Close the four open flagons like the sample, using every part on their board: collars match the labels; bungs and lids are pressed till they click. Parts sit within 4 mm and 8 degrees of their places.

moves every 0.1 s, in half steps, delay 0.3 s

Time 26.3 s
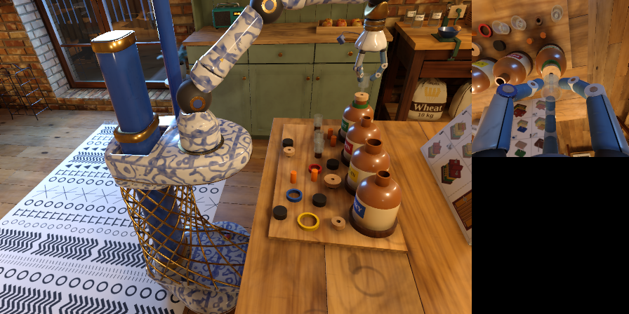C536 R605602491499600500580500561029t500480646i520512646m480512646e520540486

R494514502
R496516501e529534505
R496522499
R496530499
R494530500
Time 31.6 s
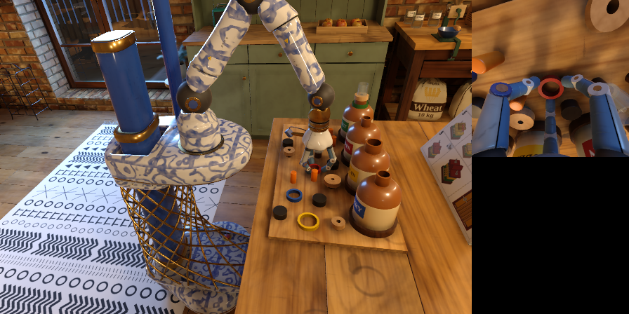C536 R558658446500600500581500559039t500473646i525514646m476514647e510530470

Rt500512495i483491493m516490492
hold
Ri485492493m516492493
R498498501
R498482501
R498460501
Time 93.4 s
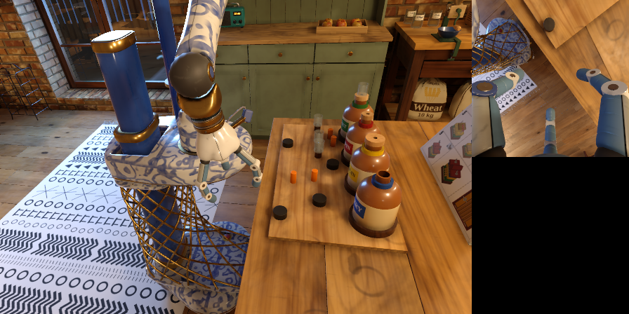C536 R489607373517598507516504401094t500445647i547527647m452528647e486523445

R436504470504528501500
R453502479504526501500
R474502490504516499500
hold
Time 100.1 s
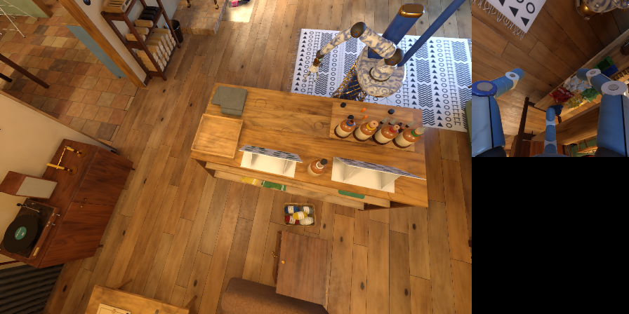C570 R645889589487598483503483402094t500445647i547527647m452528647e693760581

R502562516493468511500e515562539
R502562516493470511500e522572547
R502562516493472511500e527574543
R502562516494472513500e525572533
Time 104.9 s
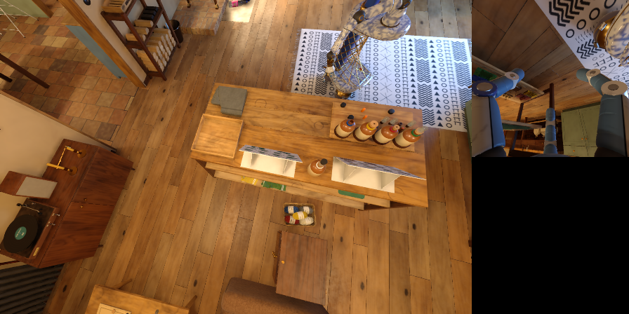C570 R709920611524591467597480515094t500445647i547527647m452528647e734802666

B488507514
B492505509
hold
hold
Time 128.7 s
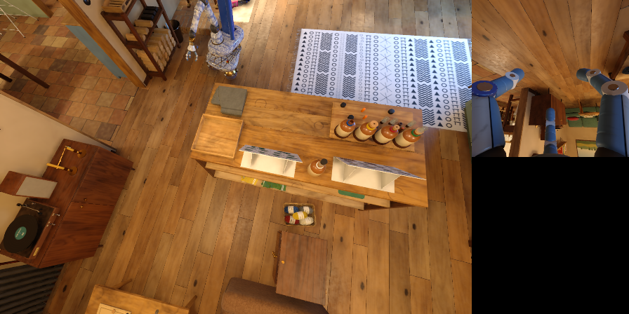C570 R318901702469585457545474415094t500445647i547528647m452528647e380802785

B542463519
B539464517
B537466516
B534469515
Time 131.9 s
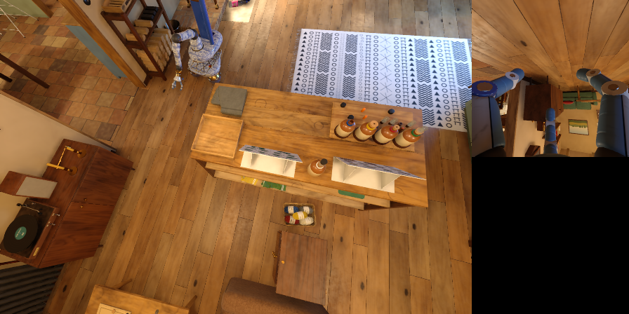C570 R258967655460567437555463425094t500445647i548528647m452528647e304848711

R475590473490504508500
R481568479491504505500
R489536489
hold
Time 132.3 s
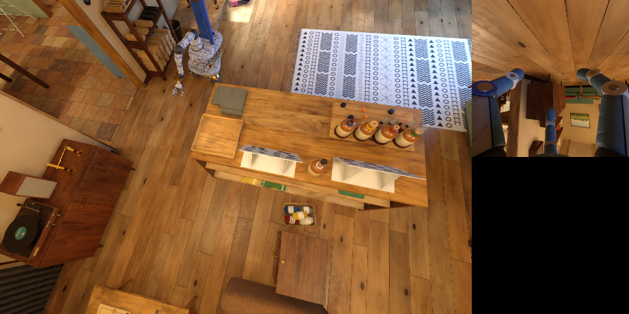C570 R252988648455560434555460427094t500445647i548528647m452528647e301873704

R499500498498500501500
hold
hold
hold
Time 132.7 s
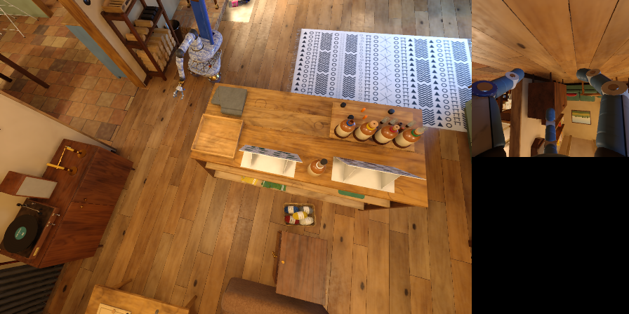C570 R251993647454558433555459427094t500445647i547528647m452528647e301879704

hold
R500498500
R500496500
hold
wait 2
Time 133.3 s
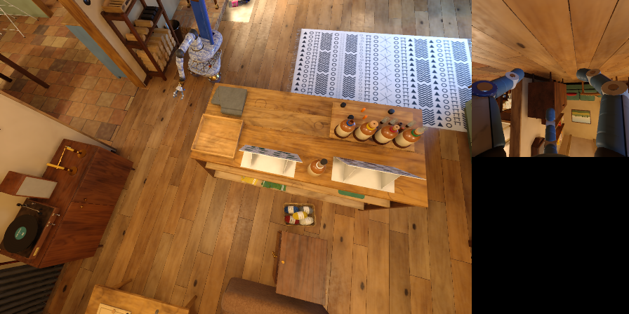C570 R251993647454557432555459427094t500445647i547528647m452528647e301879704

hold
B502500500
B504501500
B506502500
B508502500
B510502500
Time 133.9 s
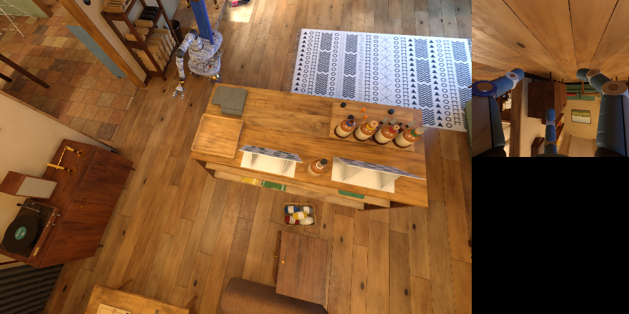C570 R250993645454557432555459427094t500445647i548528647m452528647e300879703

B512503501
B514503501
B516504500
B517504500
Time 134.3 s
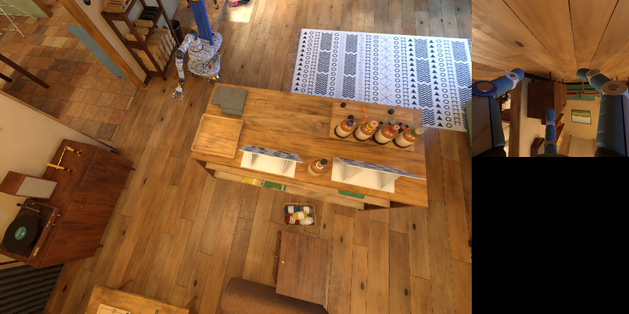C570 R249992642454557432555459427094t500445647i547528647m452528647e300879699

B519505501
B522505501
B524506500
B525506500
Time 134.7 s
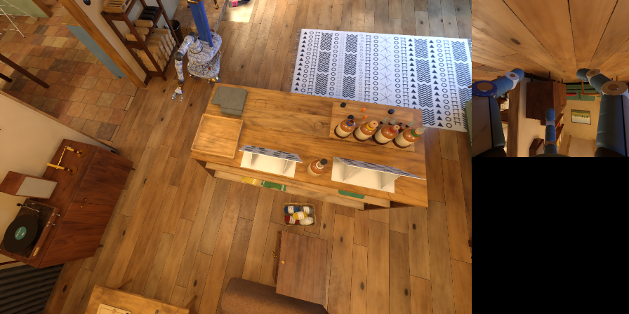C570 R247992633454557432555459428094t500445647i548528647m452528647e298879692

B527507501
B529507501
B531508501
B532508501
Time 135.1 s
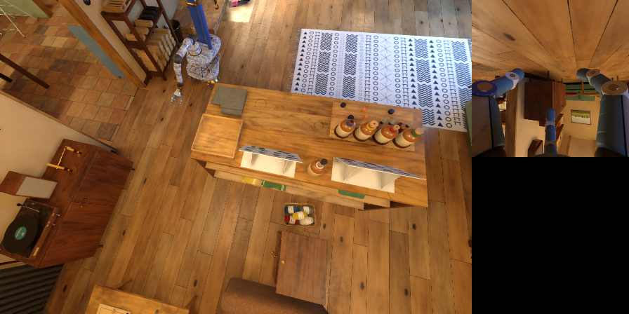C570 R245992624454557432555459428094t500445647i547528647m452528647e295879681

B534508501
B535509501
B537509501
B539510501
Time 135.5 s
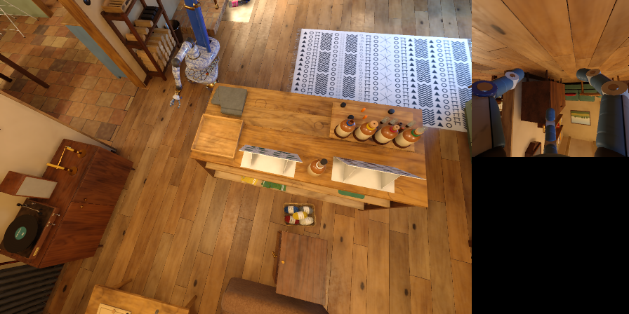C570 R242992610454557432556459428094t500445647i547528647m452528647e292879667

R498500501 B540510501
B541510501
B542510501
B544511501
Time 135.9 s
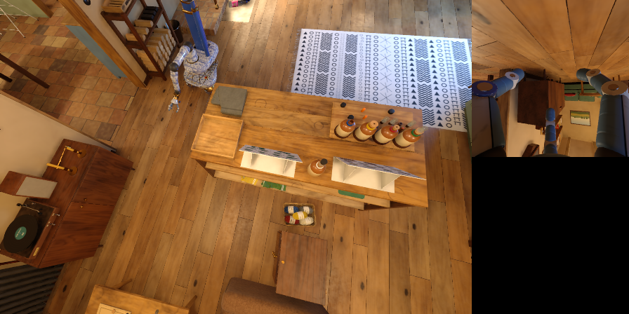C570 R239993593454557432556459428094t500445647i548528647m452528647e288879651

B545511501
B546511501
B547512501
B549512501
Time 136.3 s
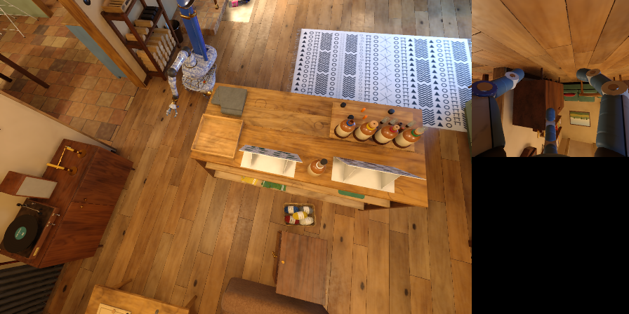C570 R234993572455557432556459428094t500445647i547528647m452528647e284879633

B550512501
B550512501
B550513501
B551513501
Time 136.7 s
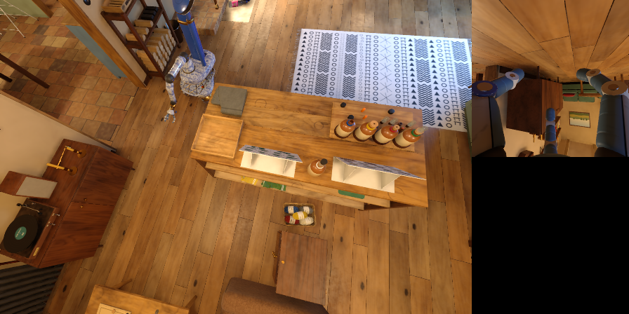C570 R229992551455557432556459428094t500445647i547528647m452528647e279879612

B552513502
B553513502
B553513501
B554513501
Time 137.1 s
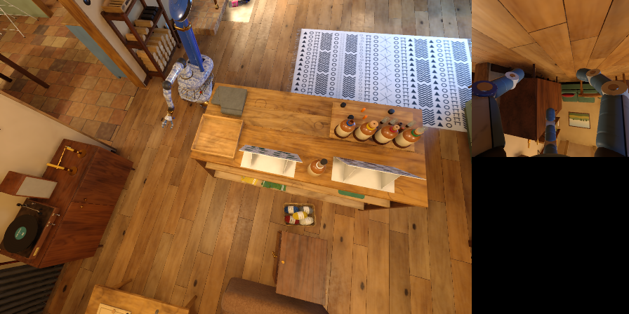C570 R224993529455557431557459429094t500445647i548528647m452528647e274879590

B554513501
B554513501
B555514501
B555514502
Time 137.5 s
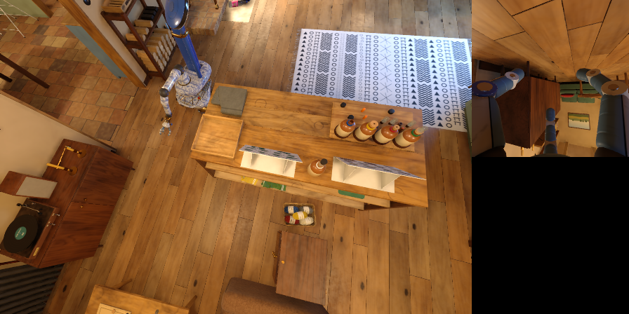C570 R220993509455557431557459429094t500445647i548528647m452528647e269879567

B554514502
B554513501
B555513501
B555513501
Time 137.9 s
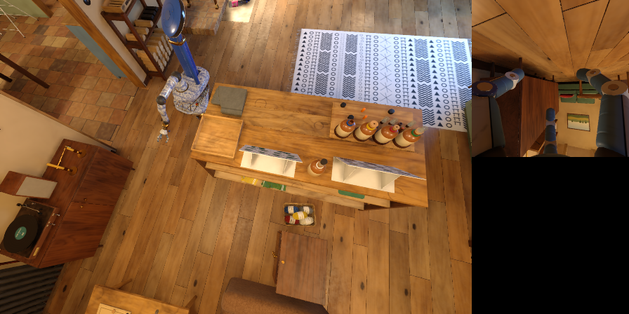C570 R215992485456557431557459429094t500445647i547528647m452528647e264879544

B554514502
B554514502
B554513501
B553513501
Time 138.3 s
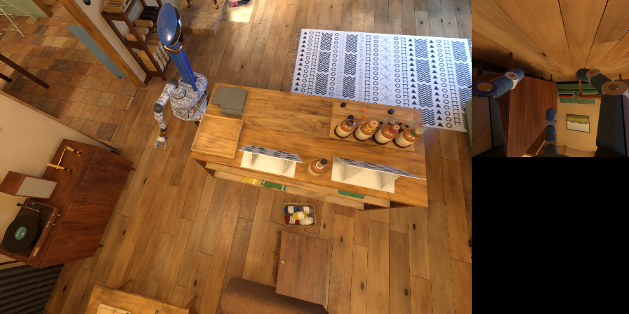C570 R210992459456557431557459429094t500445647i548528647m452528647e259879521

B552513501
B552513501
B551512501
B550512502
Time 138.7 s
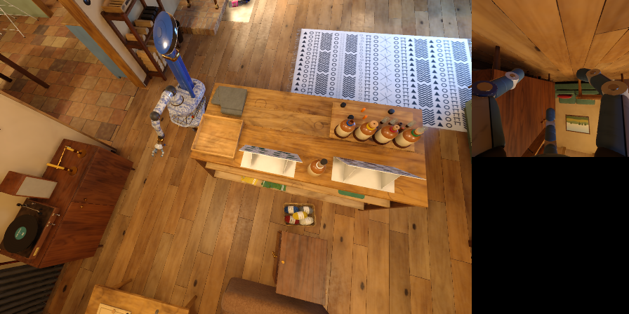C570 R206992439456557431558459429094t500445647i548528647m452528647e254879498

B549512502
B549512501
B548512501
B546512501
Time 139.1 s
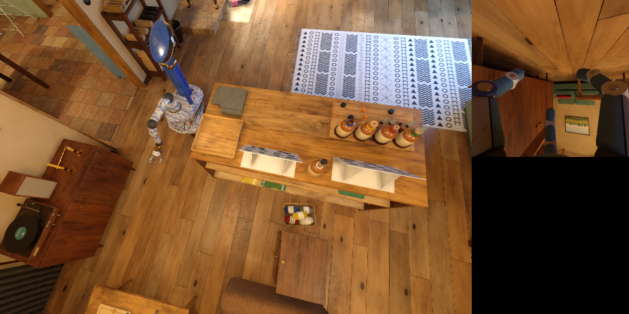C570 R202992417456557431558459430094t500445647i547528647m452528647e250879476

B545511501
B544511501
B543511501
B542510501
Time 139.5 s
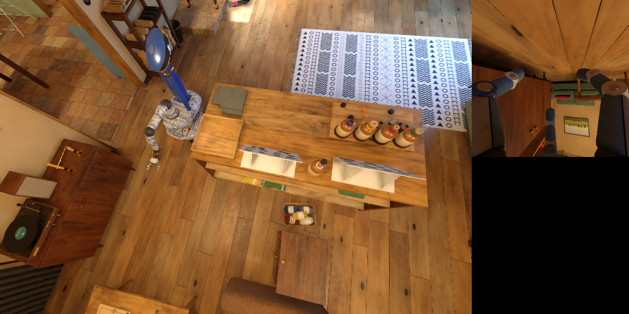C570 R198992397457557431558459430094t500445647i548528647m452528647e245879456

B541509501
B539510501
B537510501
B536509501
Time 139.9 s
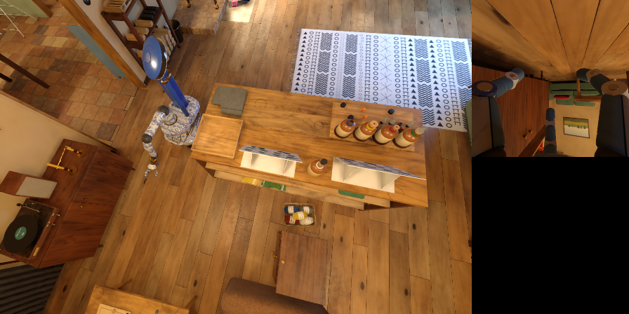C570 R194993379457557430558459430094t500445647i547528647m452528647e242879438

B534508501
B533508501
B531508501
B529507500
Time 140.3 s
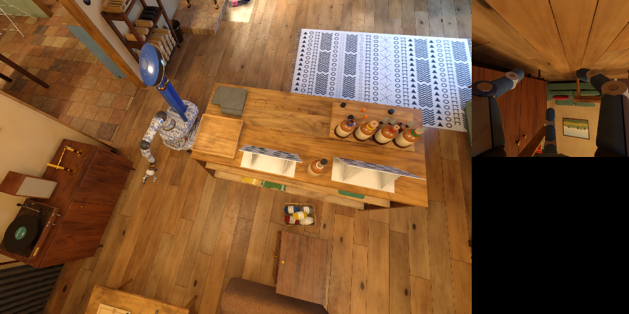C570 R191993361457557430559459430094t500445647i548528647m452528647e239879423

B527507500
B526506501
B524506501
B522505500
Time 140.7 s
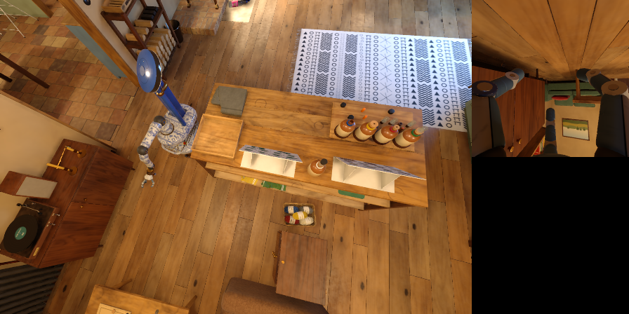C570 R189993351457557430559459430094t500445647i547528647m452528647e236879410

B520505500
B519505501
B517504501
B514503500
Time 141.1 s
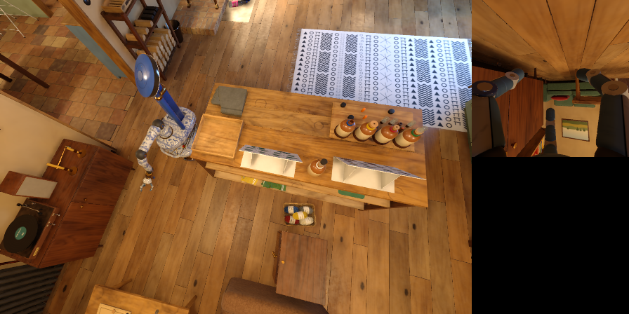C570 R187993341457557430559459430094t500445647i547528647m452528647e234879400

B512503500
B511503500
B509502500
B506502500
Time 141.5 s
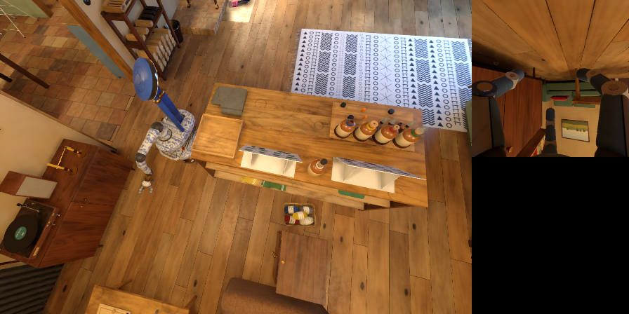C570 R186992334457557430559459430094t500445647i547528647m452528647e233879394

B504501501
hold
B502501500
B504503498
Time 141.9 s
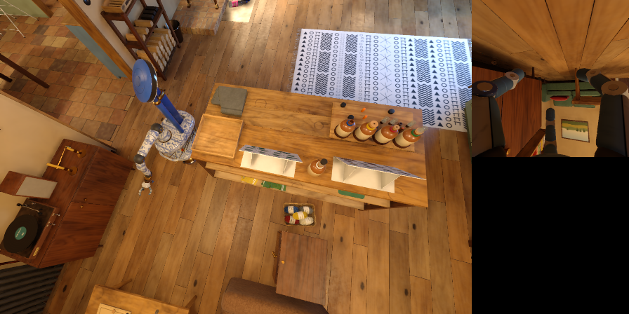C570 R186993331457557430559459430094t500445647i547528647m452528647e233879391

B508505497
B511508496
B515512495
B520515494
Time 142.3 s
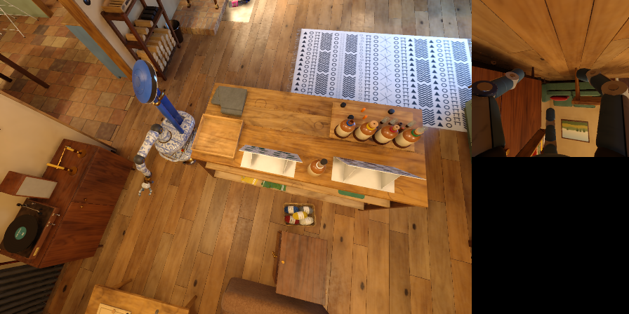C570 R185992329457557430559459430094t500445647i547528647m452528647e233879389

B524517493
B527519491
B531522490
B535525489
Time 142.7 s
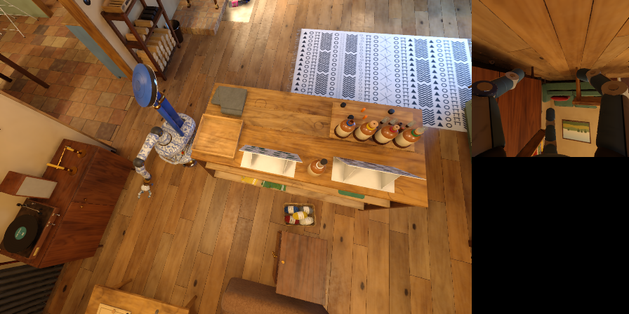C570 R184993321456557431557459429094t500445647i547528647m452528647e233879380

B538527488
B540528487
B543530486
B545532485
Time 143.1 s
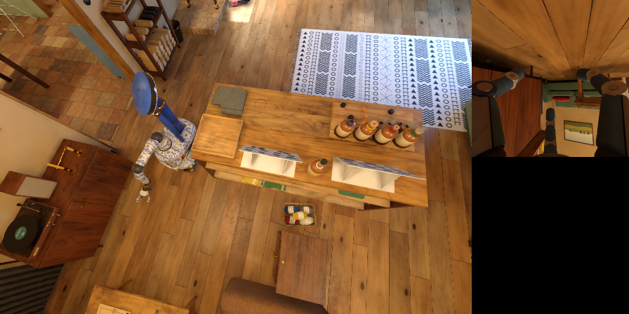C570 R182992307454557432555459427094t500445647i547528647m452528647e232879364

B548534485
B550535484
B551536484
B551536484
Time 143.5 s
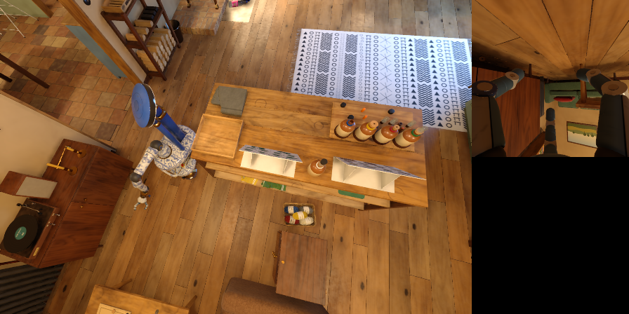C570 R178992288451557434552459425094t500445647i547528647m452528647e231879343

B552537483
B553537483
B554537483
B553537483
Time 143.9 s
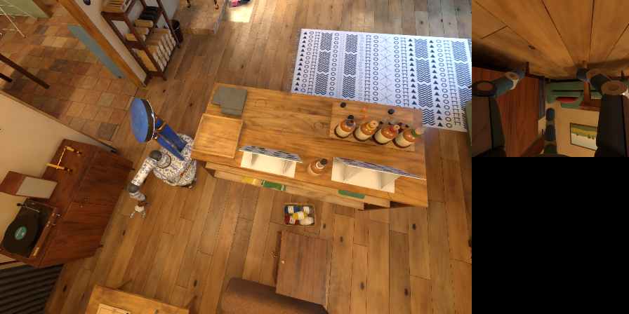C570 R173992266448557437548459423094t500445647i547528647m452528647e228879318

B552537483
B551536484
B550535484
B549534484
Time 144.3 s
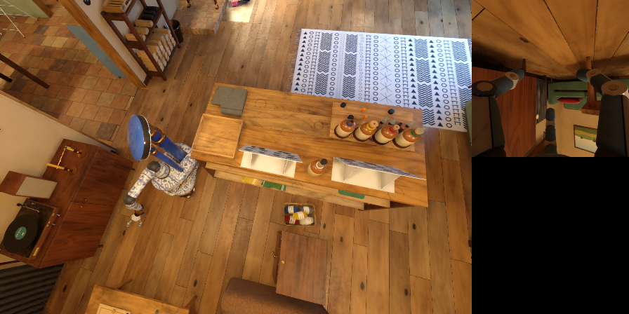C570 R167992244445557440544459420094t500445647i547528647m452528647e225879293

B546533485
B544531486
B542529487
B539527488
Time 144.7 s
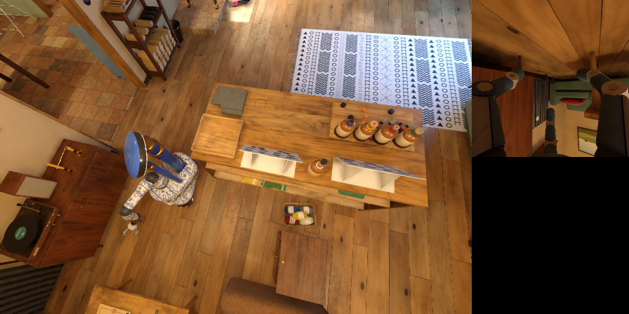C570 R160993224442557442541459418094t500445647i547528647m452528647e220879271

B535525489
B532523489
B529521490
B526519492
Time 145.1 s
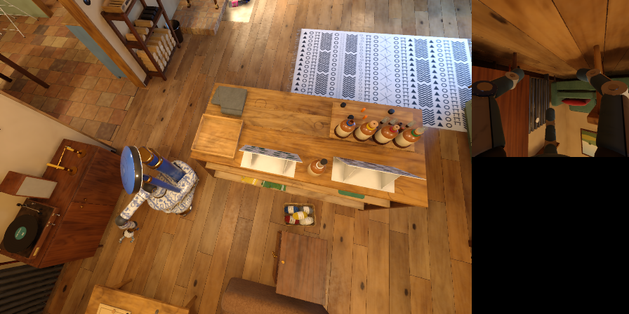C570 R154993208440557444538459417094t500445647i547528647m452528647e215879253

B522516494
B518512494
B513509495
B509507497
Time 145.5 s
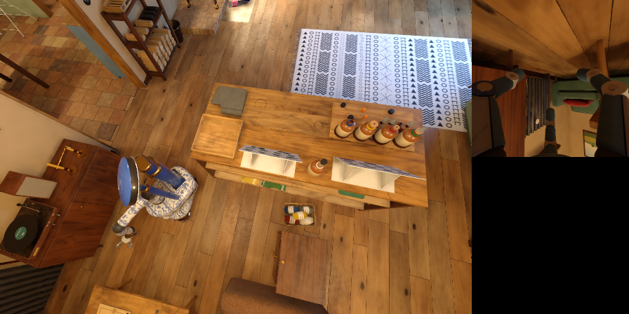C570 R149993197439557446536459416094t500445647i547528647m452528647e212879240

B505504499
hold
hold
hold
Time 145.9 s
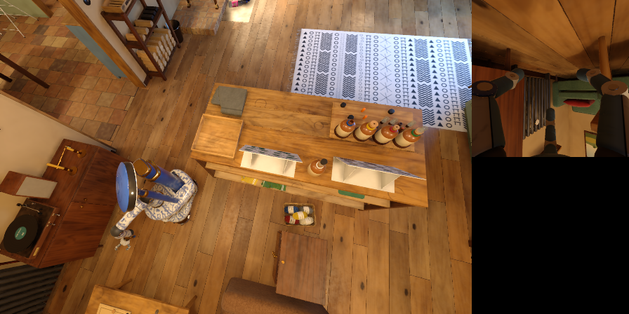C570 R147993193438557446535459416094t500445647i548528647m452528647e210879236

B500501498
B501507492
B502515483
B504523473
B505530464
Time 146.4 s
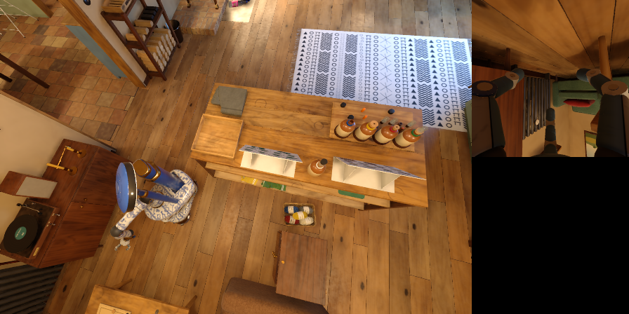C570 R147992194438557447534459416094t500445647i547528647m452528647e210879235

B507537455
B509544447
B511551439
B511557432
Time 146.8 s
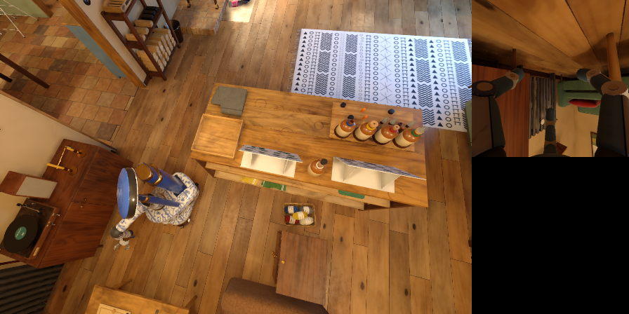C570 R143993196433557452527459413094t500445647i548528647m452528647e210879232

B513561427
B514564423
B515567420
B515569417
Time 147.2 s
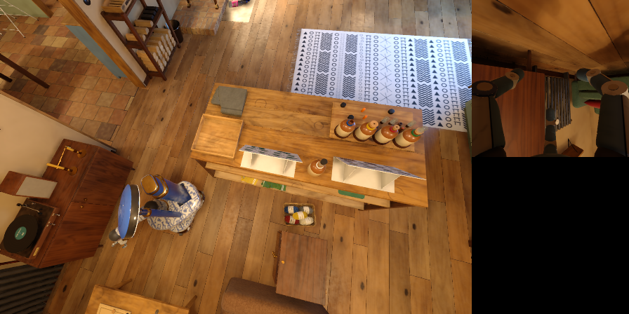C570 R135992204425557467508459409094t500445647i547528647m452528647e208879226

B516569416
B515568417
B515567419
B514565422
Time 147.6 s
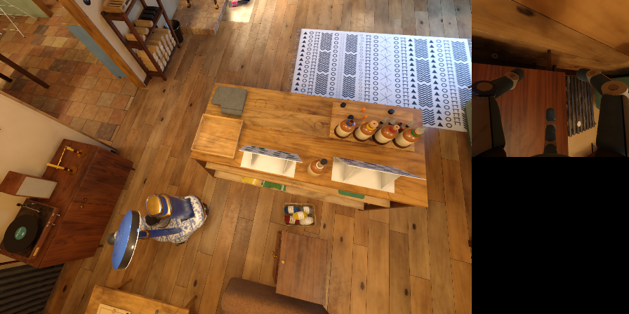C570 R129992213420557484489459410094t500445647i547528647m452528647e204879218

B513562426
B512558431
B511552438
B509546445
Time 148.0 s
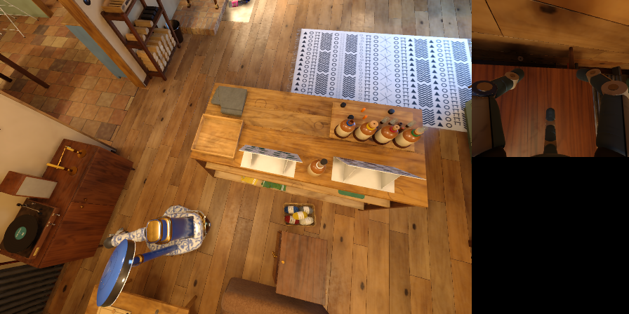C570 R125993225418557503468459415094t500445647i548528647m452528647e199879213

B507540453
B506533461
B504525470
B503516480
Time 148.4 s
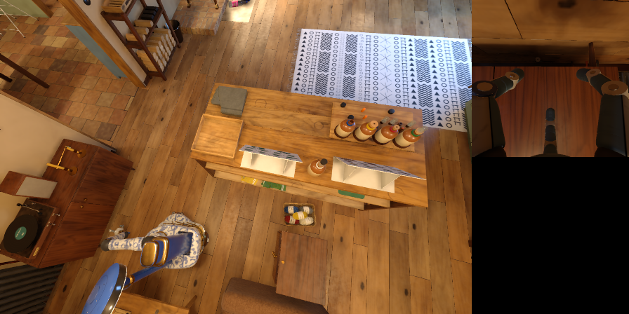C570 R123993234420557517453459422094t500445647i547528647m452528647e195879209

B501508491
hold
hold
hold
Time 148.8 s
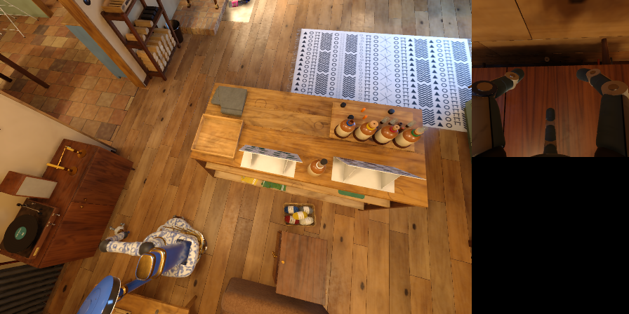C570 R123993239422557524447459426094t500445647i547528647m452528647e193879208

R500500500
R500510500e500510500
R500524500e500524500
R500538500e500538500
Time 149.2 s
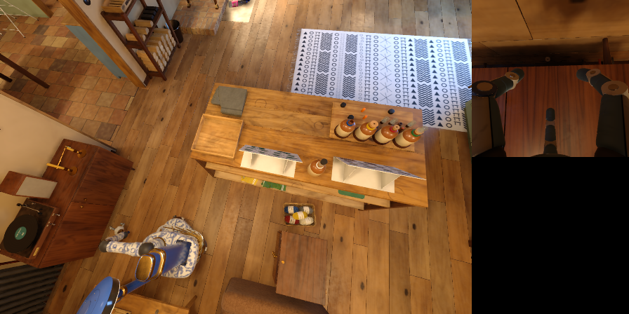C570 R123993238422557524447459426094t500445647i548528647m452528647e193879208

R500548500e500548500
R500554500e500554500
R500550500e500552500
R500546500e500548500
